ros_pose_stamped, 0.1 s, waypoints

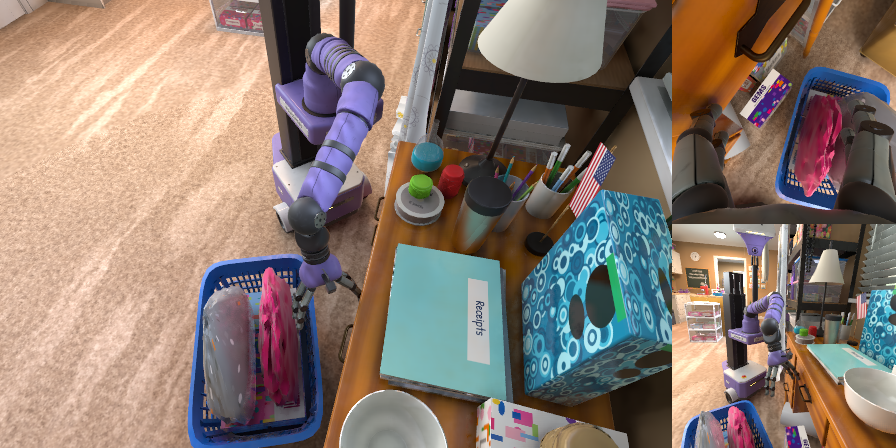R 694 -350 621, 39 -4 -92, -11 -99 0, 126, tips 18 -77 145, 18 79 145, -18 78 145, -18 -78 144. Camera 1021 -515 1444, -51 29 -81, 50 86 -1
pose: {position: {x: 0.6938, y: -0.3496, z: 0.6205}, orientation: {x: 0.978, y: -0.056, z: 0.200, w: 0.012}}
gripper: {position: 0.1261}
thumb: {thumb_x: 0.0180, thumb_y: -0.0767, thumb_z: 0.1447}
index: {index_x: 0.0184, index_y: 0.0785, index_z: 0.1448}
middle: {middle_x: -0.0184, middle_y: 0.0778, middle_z: 0.1448}
ring: {ring_x: -0.0184, ring_y: -0.0779, ring_z: 0.1444}

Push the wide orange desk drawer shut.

pose: {position: {x: 0.6949, y: -0.3486, z: 0.6199}, orientation: {x: 0.978, y: -0.062, z: 0.200, w: 0.014}}
thumb: {thumb_x: 0.0196, thumb_y: -0.0816, thumb_z: 0.1430}
index: {index_x: 0.0184, index_y: 0.0785, index_z: 0.1449}
middle: {middle_x: -0.0184, middle_y: 0.0781, middle_z: 0.1446}
ring: {ring_x: -0.0184, ring_y: -0.0785, ring_z: 0.1447}
